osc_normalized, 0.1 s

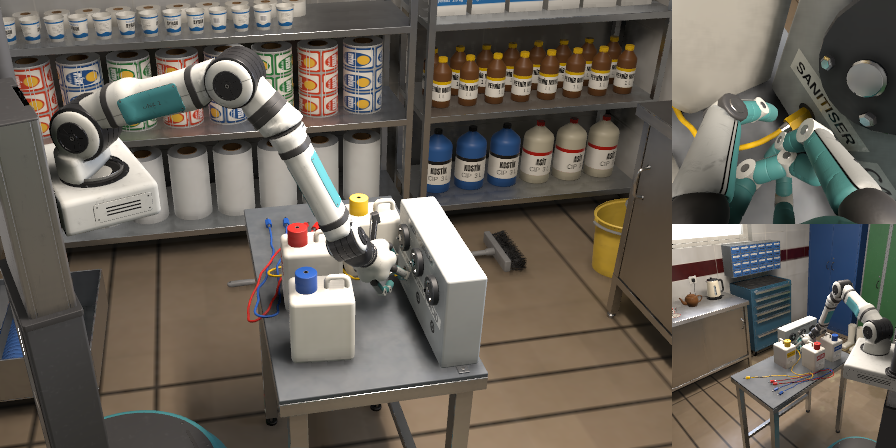R 640 -287 66, 66 30 -69, -2 -91 -42, 36, tips 0 -25 145, -15 4 116, 16 21 147, -16 21 145, 21 8 90. Base. Camera -238 -1560 1071, 43 75 -49, 87 -50 -1

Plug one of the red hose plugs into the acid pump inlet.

[0.000, 0.000, 0.000, 0.000, 0.000, 0.000, 0.54, 0.000, -0.013, 0.015, 0.000, 0.000, 0.000, 0.000, 0.000, 0.000, -0.004, 0.004, 0.008, 0.000, 0.000, 0.000, 0.000, 0.000, 0.000]
